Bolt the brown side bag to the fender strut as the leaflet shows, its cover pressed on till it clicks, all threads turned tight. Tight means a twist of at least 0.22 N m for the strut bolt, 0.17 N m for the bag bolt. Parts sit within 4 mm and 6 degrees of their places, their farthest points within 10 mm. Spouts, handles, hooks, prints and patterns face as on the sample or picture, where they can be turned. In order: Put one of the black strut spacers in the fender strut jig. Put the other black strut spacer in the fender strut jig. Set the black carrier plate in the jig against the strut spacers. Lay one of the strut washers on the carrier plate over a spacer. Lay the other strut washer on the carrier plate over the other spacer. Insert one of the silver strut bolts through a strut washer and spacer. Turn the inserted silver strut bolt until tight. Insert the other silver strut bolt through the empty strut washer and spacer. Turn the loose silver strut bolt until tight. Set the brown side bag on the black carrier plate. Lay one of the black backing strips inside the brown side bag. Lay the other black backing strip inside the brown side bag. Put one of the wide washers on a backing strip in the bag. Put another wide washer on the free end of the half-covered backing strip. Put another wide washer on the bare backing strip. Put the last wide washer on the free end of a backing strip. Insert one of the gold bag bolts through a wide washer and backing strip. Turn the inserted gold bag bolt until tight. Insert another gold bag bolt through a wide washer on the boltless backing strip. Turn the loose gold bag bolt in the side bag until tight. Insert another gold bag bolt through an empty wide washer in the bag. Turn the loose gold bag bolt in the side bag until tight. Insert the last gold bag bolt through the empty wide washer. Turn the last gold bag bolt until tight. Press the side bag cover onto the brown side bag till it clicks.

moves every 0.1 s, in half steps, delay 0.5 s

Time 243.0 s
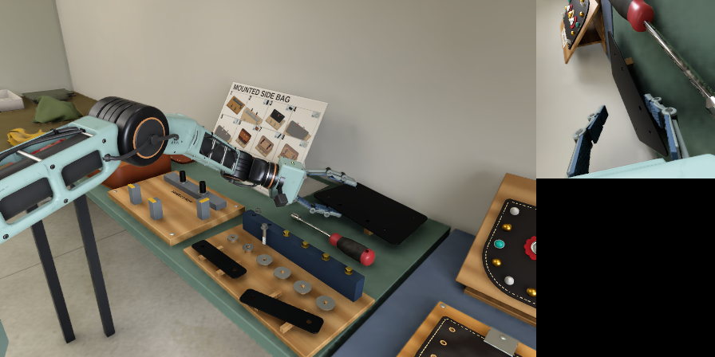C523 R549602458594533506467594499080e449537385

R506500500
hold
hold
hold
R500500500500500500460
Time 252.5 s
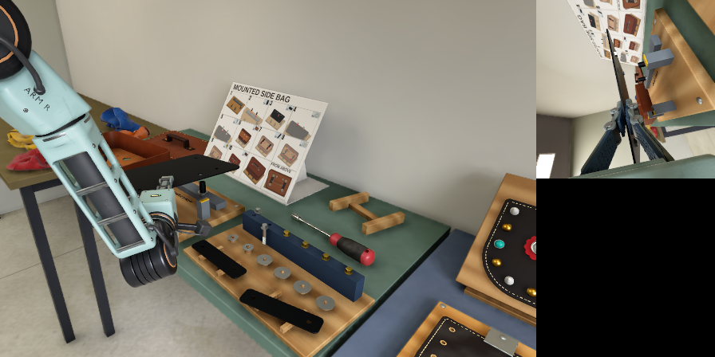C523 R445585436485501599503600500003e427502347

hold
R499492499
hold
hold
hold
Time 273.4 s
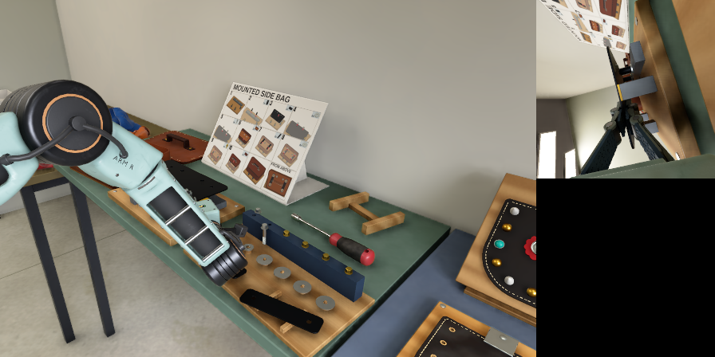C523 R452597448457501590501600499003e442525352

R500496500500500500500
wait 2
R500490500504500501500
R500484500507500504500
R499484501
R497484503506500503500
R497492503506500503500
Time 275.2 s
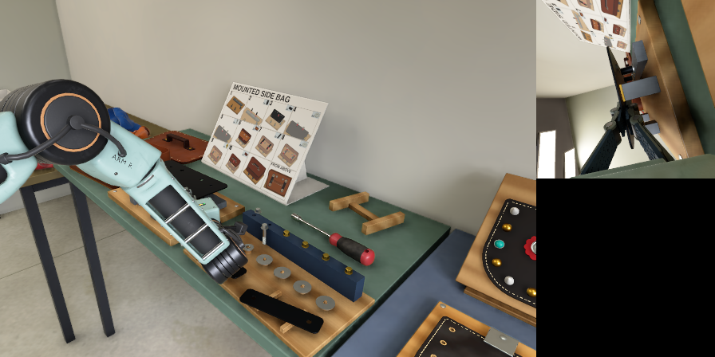C523 R452597449457501590501600499003e441525353

hold
hold
R500498500500500500516
hold
hold
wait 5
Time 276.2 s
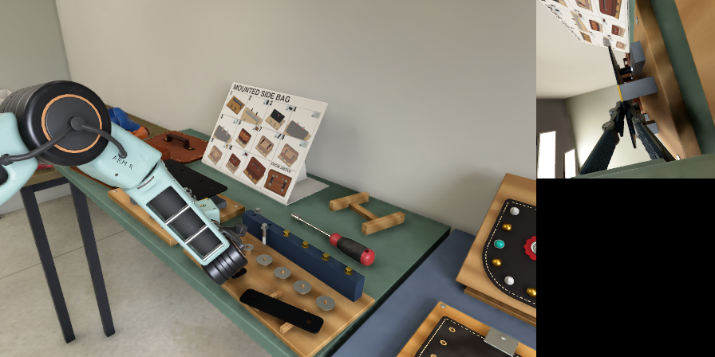C523 R452597449457501590501600499013e441526353

hold
hold
R500502500
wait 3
R507498484500500500512
R514498469
R519496463
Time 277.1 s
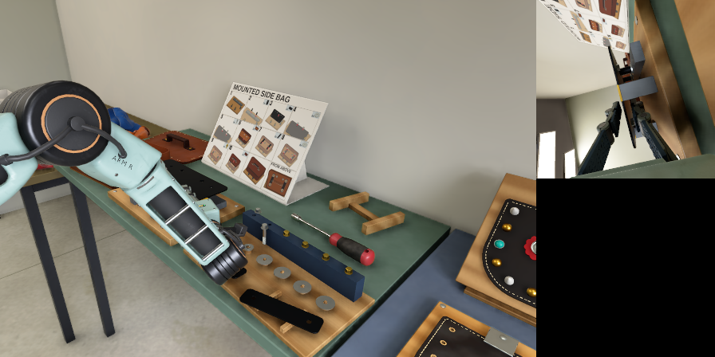C523 R452598449457502590501600499022e441526353

R518496462
R519494460
R519494460
R519496460
R519496460500500500500e507492490
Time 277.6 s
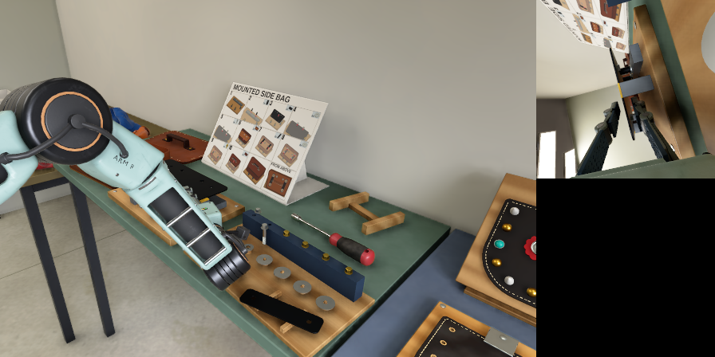C523 R454597444457502590501600499033e442525352

R526490459500506492500
R529486461497514483500
R535482461495520476500
R535480461495522473500
R539480460494522472500
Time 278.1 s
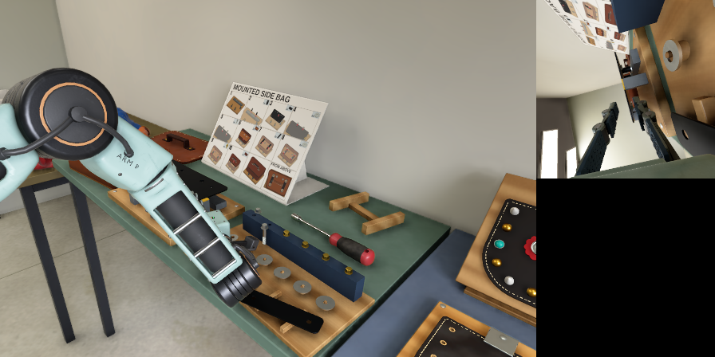C523 R459596433457502590501600499034e446522348

R541484459493522470500e470450485
R543486459494524472500
R541486461494524472500
R543488459494524472500
R542490460493524473500
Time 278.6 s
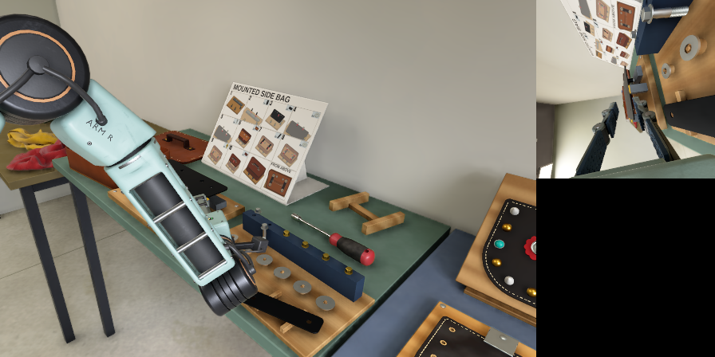C523 R468592422473512596519598494034e443511343

R545494460486522478500e469466486
R543496459479520482500e463462483
R543498459473518488500e462458476
R545500457469520489500e460458475
R546504456469520489500e460464478
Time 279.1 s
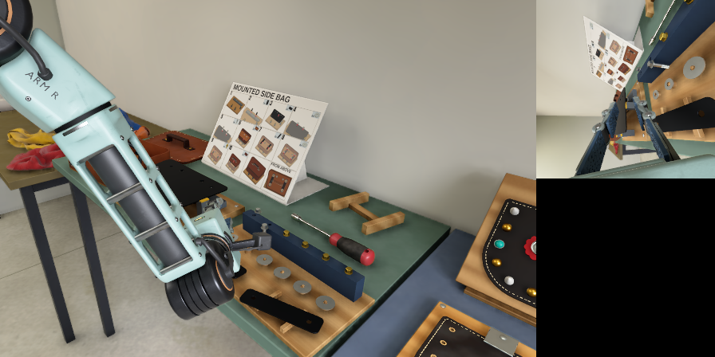C523 R478589412497521598540590482034e436498338

R545506457469520489500
R546510458469520489500
R545510460469520489500
R546514458469520489500
R543514459469518489500
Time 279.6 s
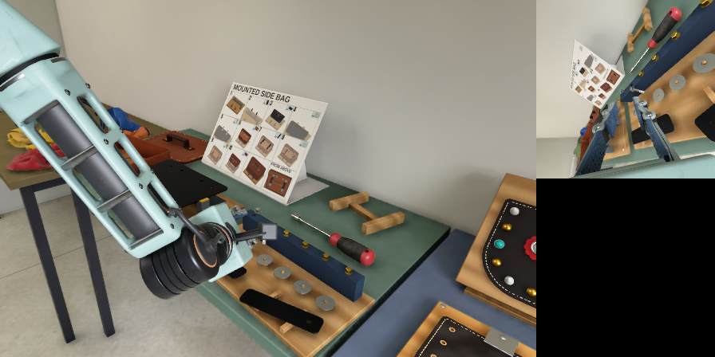C523 R491588400520539590548576456034e426488333

R541512456469520489500e473496505
R536512452467520490500e472498509
R529510447469520489500
R528508443469520489500
R519508435469516492500
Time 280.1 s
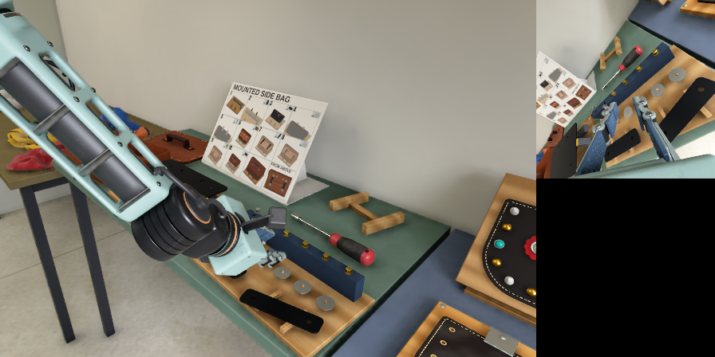C523 R503591389540559570545554429034e419482329

R513504432469510495500
R505504441475504500500
R498502456482500504500
R497500463487498504500
R497498463487496504500
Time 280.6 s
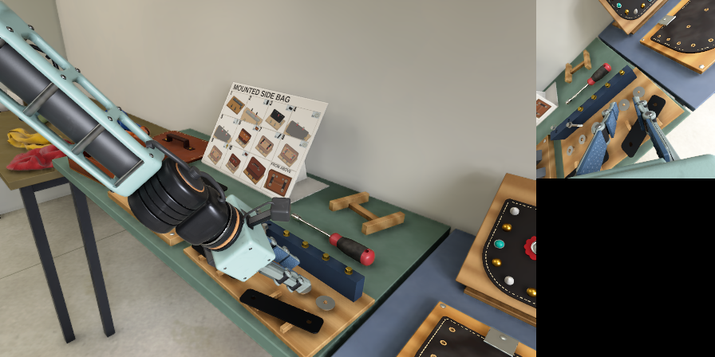C523 R513594373557572539533523408034e412482331

R495498465487496504500
R491494449483496506500
R475494428475492512500
R465490410469490514500
R458490409466490515500
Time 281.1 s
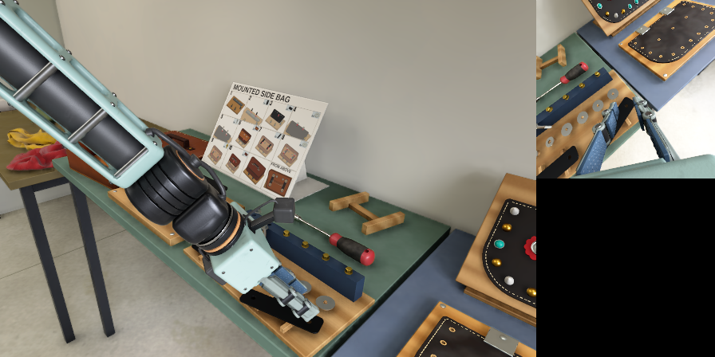C523 R514594359557579523531505405034e418476319

R457490413466492515500
R459490416468492513500
R468490427472492512500
R475494448479494510500
R486498469486498506500
